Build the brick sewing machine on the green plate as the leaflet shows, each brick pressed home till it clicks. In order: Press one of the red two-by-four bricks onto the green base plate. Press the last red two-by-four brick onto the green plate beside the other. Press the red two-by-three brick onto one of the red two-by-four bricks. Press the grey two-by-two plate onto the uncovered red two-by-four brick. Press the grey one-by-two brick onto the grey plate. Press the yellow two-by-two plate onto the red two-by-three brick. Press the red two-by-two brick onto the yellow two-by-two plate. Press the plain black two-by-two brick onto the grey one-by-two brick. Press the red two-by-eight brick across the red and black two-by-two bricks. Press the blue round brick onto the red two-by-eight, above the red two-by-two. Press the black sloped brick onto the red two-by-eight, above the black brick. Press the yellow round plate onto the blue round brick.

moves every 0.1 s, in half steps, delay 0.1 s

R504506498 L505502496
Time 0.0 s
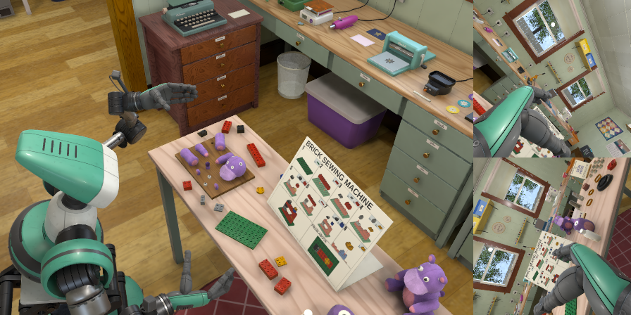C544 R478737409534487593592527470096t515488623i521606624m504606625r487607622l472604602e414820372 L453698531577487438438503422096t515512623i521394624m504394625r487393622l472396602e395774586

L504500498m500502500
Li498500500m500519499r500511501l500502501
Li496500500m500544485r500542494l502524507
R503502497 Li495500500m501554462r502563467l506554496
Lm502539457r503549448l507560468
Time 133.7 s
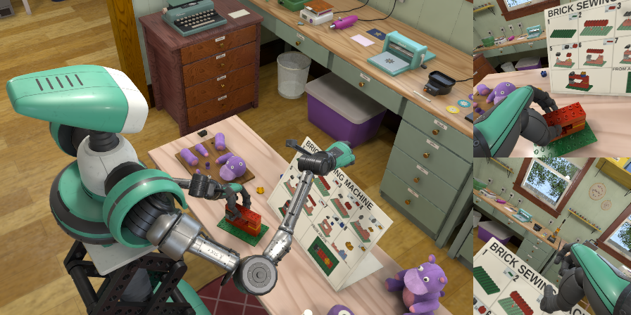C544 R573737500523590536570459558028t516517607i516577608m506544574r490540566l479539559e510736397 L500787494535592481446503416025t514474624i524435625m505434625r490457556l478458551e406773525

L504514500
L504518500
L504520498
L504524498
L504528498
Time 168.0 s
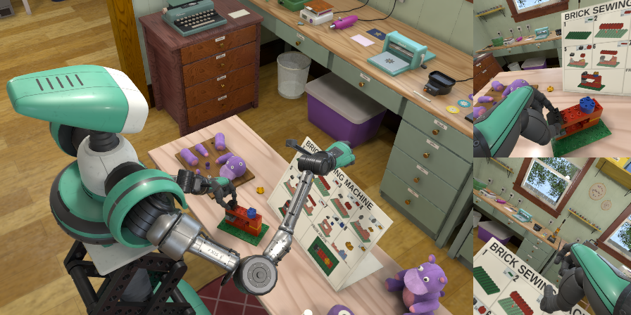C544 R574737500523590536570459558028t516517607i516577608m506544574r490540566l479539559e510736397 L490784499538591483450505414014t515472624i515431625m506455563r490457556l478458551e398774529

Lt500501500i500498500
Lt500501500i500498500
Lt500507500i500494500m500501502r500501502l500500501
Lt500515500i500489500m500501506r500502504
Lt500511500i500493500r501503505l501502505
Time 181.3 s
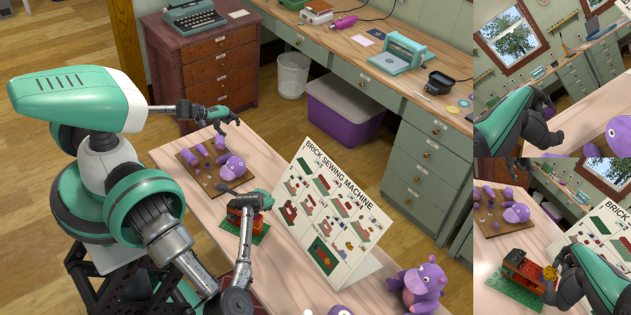C544 R510784490491599510550496586015t517526607i517567608m506545563r490542556l478541551e494742377 L490776588541591508420539455033t515486624i515420625m506456574r490460566l479461559e370740573

Rt500497500i500503500
Rt499493500i499507499m500499505r500498503l500498502
Rt498493500i499509499m500498507r500498506l500498505
Rm500498507r500500505l500498505
Rt500498500i500503500m500500506r500500503l500500502
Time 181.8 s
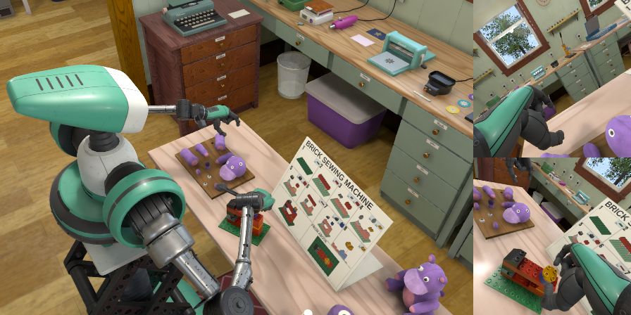C544 R510783490491599510550496586025t516519607i516574608m506543567r490541559l478540554e494742377 L490776588541591508420539455033t515486624i515420625m506456574r490460566l479461559e370740573

Rm500501504r500500502l501500502
Rm500501503r500500502
hold
R501508497r500500502l500500502
R497516497499500503500
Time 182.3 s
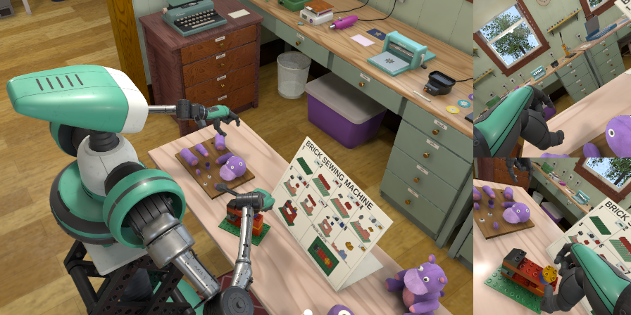C544 R510784490491599510550496586028t516517607i516577608m506544574r490541564l479539558e494742377 L490776588541591508420539455033t515486624i515420625m506456574r490460566l479461559e370740573

R497518497497500503500
R499508498r500499501l500500501
R502492499
R504478498
R504466498
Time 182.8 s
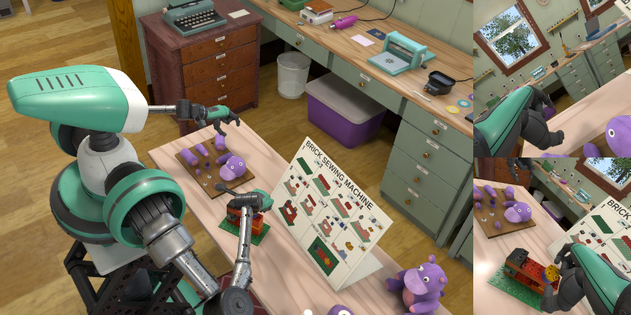C544 R509784489490599509551497586028t516517607i516577608m506544574r491540566l479539560e494743377 L490776588541591508420539455033t515486624i515420625m506456574r490460566l479461559e370740573

R504456498
R504452498
R506450498
R506454498
R504464498
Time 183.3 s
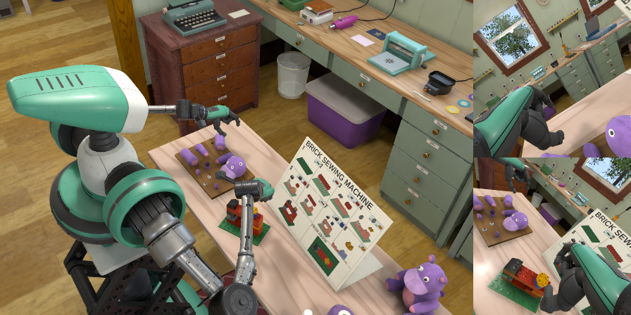C544 R509771490490599509551497586028t516517607i516577608m506544574r491540566l479539560e497740378 L490776588541591508420539455033t515486624i515420625m506456574r490460566l479461559e370740573

R504478498
R503492497
hold
hold
hold
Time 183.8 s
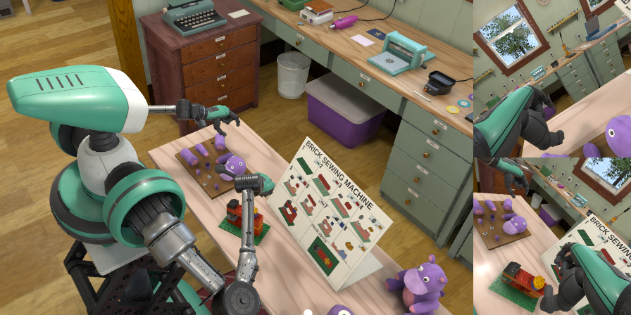C544 R509765490490599509551497586028t516517607i516577608m506544574r491540566l479539560e498738379 L490776588541591508420539455033t515486624i515420625m506456574r490460566l479461559e370740573

hold
hold
hold
hold
hold
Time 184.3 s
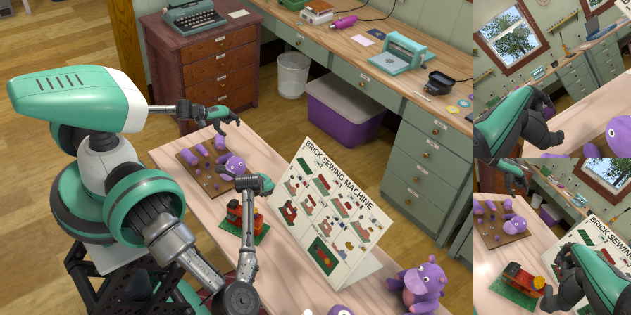C544 R509765490490599509551497586028t516517607i516577608m506544574r491540566l479539560e498738379 L490776588541591508420539455033t515486624i515420625m506456574r490460566l479461559e370740573

done
